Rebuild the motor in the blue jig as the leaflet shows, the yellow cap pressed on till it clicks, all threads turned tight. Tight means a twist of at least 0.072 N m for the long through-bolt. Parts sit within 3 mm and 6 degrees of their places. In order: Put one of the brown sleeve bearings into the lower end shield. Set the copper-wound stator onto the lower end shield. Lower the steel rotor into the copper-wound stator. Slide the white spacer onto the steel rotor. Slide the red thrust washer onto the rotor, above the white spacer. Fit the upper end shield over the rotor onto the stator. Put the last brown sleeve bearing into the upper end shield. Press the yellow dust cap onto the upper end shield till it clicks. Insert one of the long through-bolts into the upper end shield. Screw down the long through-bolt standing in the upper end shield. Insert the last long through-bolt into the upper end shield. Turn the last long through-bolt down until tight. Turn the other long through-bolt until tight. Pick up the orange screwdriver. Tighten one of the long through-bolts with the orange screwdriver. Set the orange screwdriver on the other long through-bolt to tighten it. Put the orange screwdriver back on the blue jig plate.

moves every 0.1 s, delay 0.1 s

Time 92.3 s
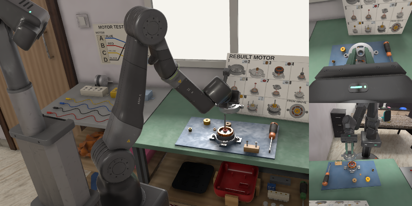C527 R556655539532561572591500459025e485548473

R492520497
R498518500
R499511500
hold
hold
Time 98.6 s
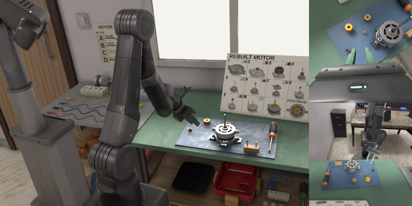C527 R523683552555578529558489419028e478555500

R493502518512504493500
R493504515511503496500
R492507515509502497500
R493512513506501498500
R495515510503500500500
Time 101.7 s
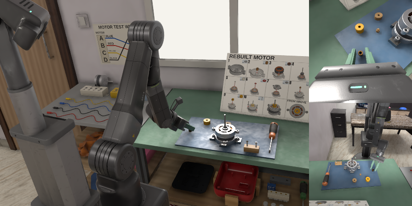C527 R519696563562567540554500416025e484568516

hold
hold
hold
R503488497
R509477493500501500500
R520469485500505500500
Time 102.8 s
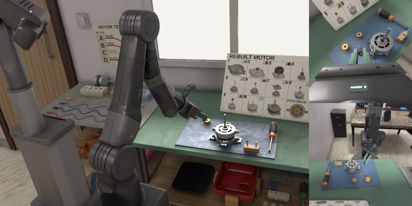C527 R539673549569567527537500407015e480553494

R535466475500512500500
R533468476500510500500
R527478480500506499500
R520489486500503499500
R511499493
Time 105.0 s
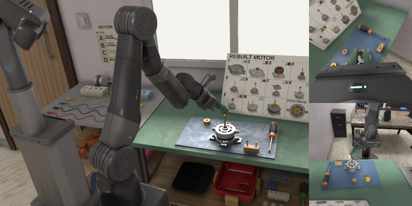C527 R555663537572567517523500403015e480550486

R499505499
R499504500
hold
hold
hold
R499513499
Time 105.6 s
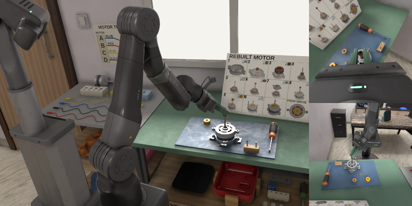C527 R555665537572567517523500403015e482551486

R499526499
R500534499
R500533500
R499524500
R499513499
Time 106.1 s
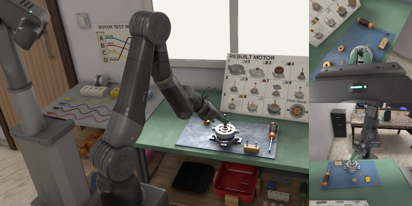C527 R555679537572567517523500403015e492558494

R499505499
hold
hold
R499500500499500500510
R499499500
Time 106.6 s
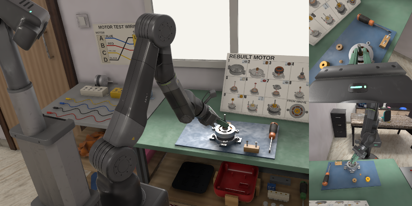C527 R555681537572567517523500403015e493559495

hold
hold
hold
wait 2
R492493499
R483487500500500500519
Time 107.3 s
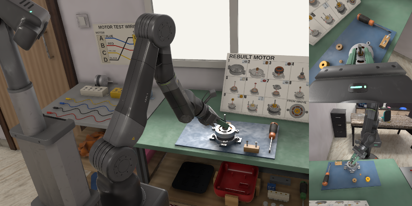C527 R555681537572567517523500403025e493559495

R477486507500499500500
R477491518501498500500
R480501532501495499500
R483509543500491499500
R487514548500489498500
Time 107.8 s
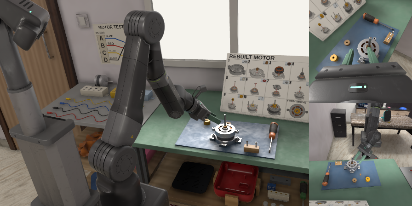C527 R545677547572566521528500404044e485558500

R490516549501488498500
R492518547501489499500
R493519544501490499500
R494518533501493499500
R496516520
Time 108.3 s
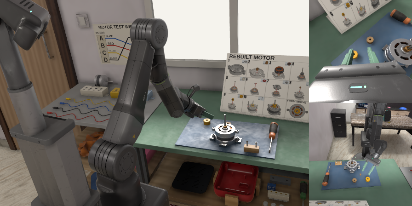C527 R541687572568564535546500411044e488568514

R498511509
R499507503
hold
hold
hold
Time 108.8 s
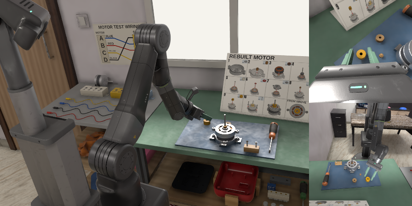C527 R540691576568564536547500412044e489572518

hold
hold
R500506499
R500512499
R500512499
R499508499
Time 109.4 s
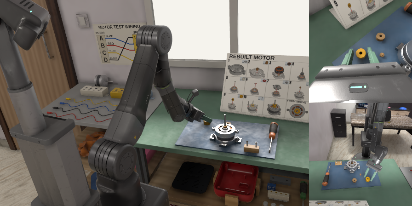C527 R540695576568564536547500412044e491574519

hold
hold
R500499500
R500499500500499500460
R500499499500499500460
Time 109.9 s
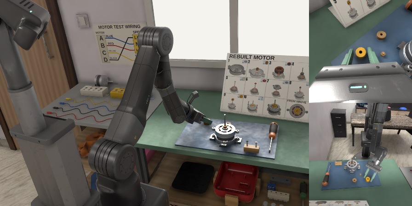C527 R540696576568564536547500412044e492575520

R499499499500500500460
hold
R499500500500500500490
R500500499500500500490
R500500499500500500490
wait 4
R500488499
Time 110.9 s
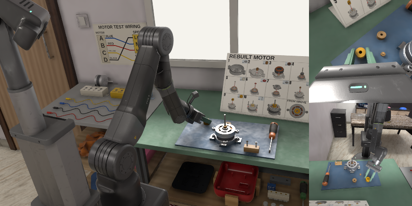C527 R540696576567564536548500412032e492575520

R501475497
R503461491500501500500
R506454483500503500500
R510454473500506500500
R514459465500509499500
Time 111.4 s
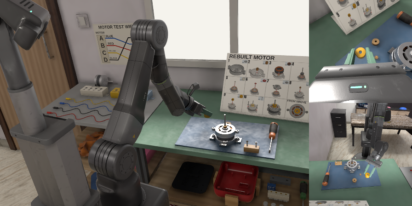C527 R542679571568564534545500411032e484561507

R517467459500511499500
R518472455500511500500
R518475453500511500500
R518478453500510500500
R515485461500507499500
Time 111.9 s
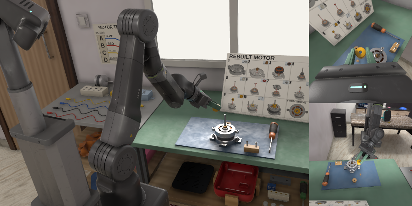C527 R551663548574564521528500404032e479551490

R512492470
R507504482
R503512492500501500500
R500514498
R499509500
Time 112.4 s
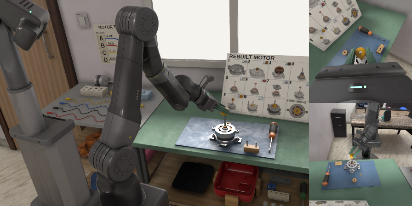C527 R555664537575564518523500403032e482551487

hold
R499501499
hold
hold
hold
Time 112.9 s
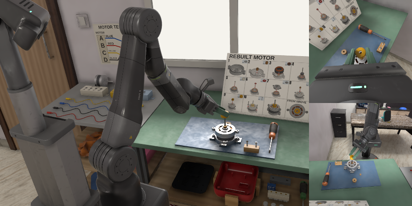C527 R555666537575564518523500403032e483552488

R500500500
R500502500
R500504500
R500505499
R500505499
R499505500
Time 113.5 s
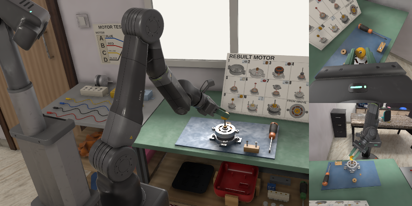C527 R556668537575564518523500403032e485553489

R499504500
hold
hold
hold
R499509500
R499520500
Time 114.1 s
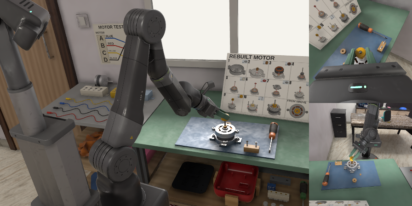C527 R556669537575564518523500403032e487554490

R499525499
R499523499
R499516499
R500510499
hold
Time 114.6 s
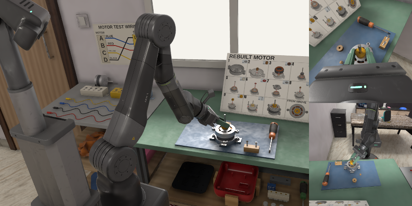C527 R555681537575564518523500403032e494560495

hold
R499503500
R499506500
R499508500
R499510500
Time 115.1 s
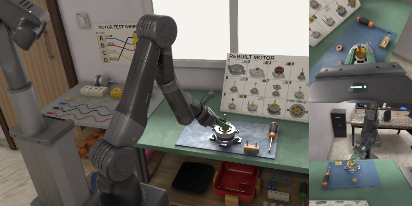C527 R555681537576563518523500403032e495560496

R499511499
R499512499
hold
hold
R499506500
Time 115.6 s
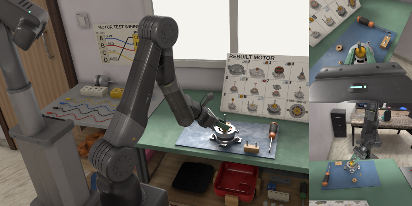C527 R555682537577562518523500403032e496561497

R499503500499499503510
R499501499
R500500499
R500498500
hold
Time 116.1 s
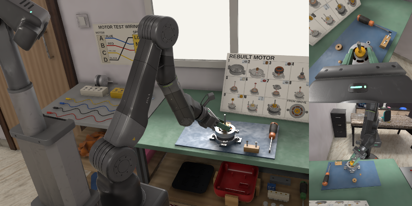C527 R556682537575564518523500403042e495561496

hold
hold
hold
hold
R491492496
R484485493500500500484
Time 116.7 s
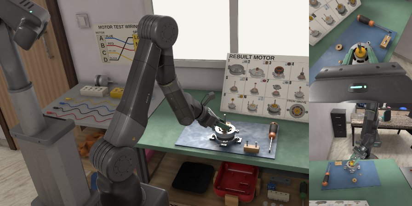C527 R554681537575564518523500403042e494559495

R482481486499500503500
R486484480498501506500
R494492477497501510500
R502500476496500514500
R506503480496500514500
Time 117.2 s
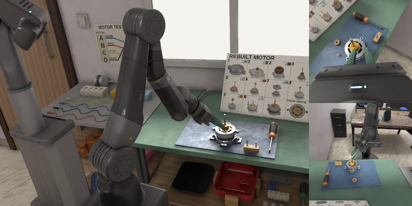C527 R549675527565575515523500403026e485551485

R508503485497500513500
R508503488497500512500
R509502489497501509500
R506503492497501508500
R507503492497501508500
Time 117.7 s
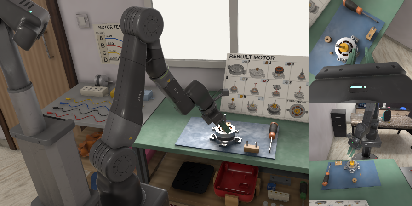C527 R554677521548587512523500403026e484551485

R506503493497500508500
R508504492497500510500
R511505493496500513500
R514505494495500516500
R515505496495500517500
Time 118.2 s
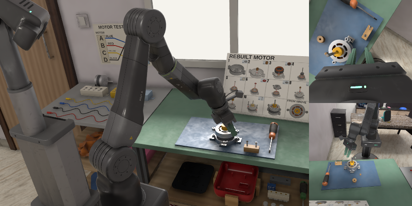C527 R560679517529595506523500403026e488554488

R517504496496500517500
R519504497496500517500
R520505497496500515500
R518509497497500510500
R514511497499500505500
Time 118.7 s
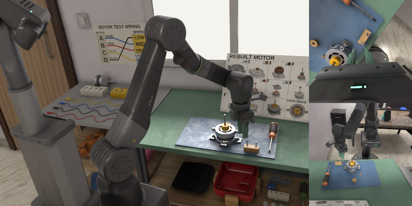C527 R569682516503600501523500403026e501561490

R507509499499500502500
R502506499
hold
hold
hold
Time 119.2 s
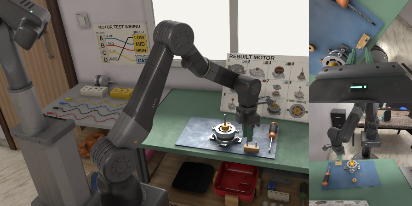C527 R572686515500600500523500403026e507566492

R499499500
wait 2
R499504500
R499509500
R499509500
R499505499
R498502499
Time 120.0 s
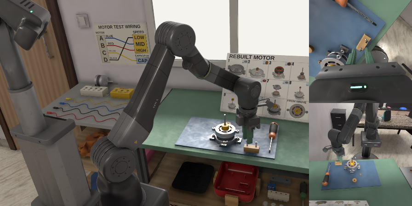C527 R572689515500600500523500403026e508567493

hold
R499499500
R499499500501500500474
hold
hold
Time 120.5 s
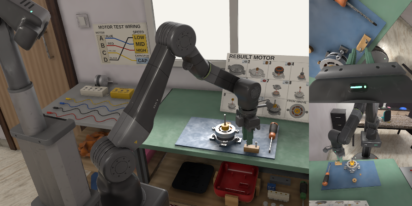C527 R572690515500600500523500403025e508567493

hold
hold
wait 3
R499487499
R499473500
R498462502
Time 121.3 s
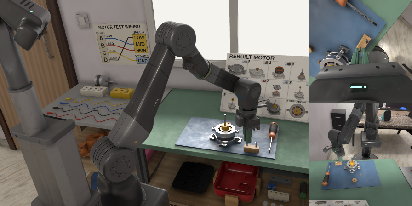C527 R572686515500600501523501403008e506565491

R497459505499499500500
R494467511499494500500
R491478518500489500500
R489489526500485500500
R488495528500485500500
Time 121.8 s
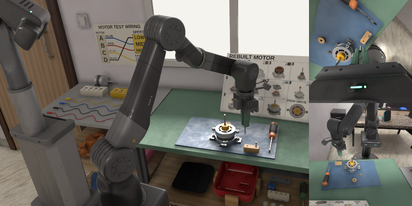C527 R570670521500600500533500406008e499560491

R489502526500488500500
R491506520501492500500
R494508511
R497507504
R498504500
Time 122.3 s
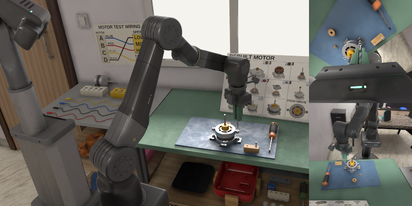C527 R566673532500600500548500412008e498562496

hold
R499499499
hold
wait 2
R499500500
R499502500
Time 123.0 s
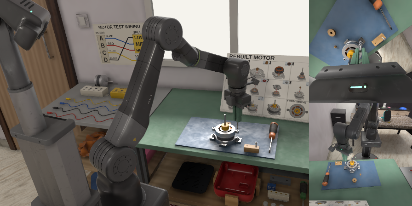C527 R566674532500600500548500412008e498562496

R499503499
R499504499
R499503499
R499503500
R499503500
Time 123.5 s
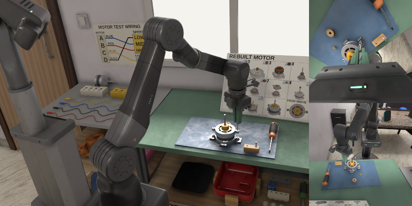C527 R566676532500600500548500412008e499563496

R499504500
R499504499
R499504499
R499504499
R499505500
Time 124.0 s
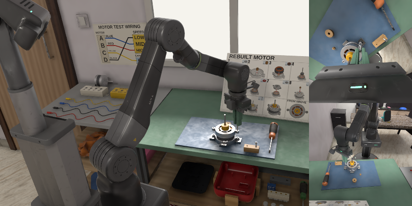C527 R566678532500600500548500412008e500564497

R499505500
R499505500
R499504499
R499504499
R499504499
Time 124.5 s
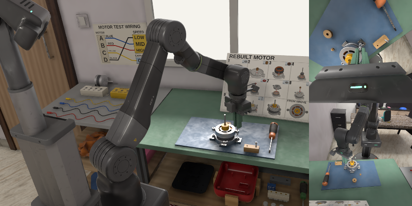C527 R566681532500600500548500412008e501565498

R499505499
R499505500
R499504500
R498504500
R498505499
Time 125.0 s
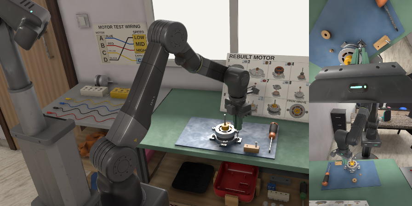C527 R566684532500600500548500412008e502566499

R499504499
R499499500
hold
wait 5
R499500500500503500500
R499500500500519500500
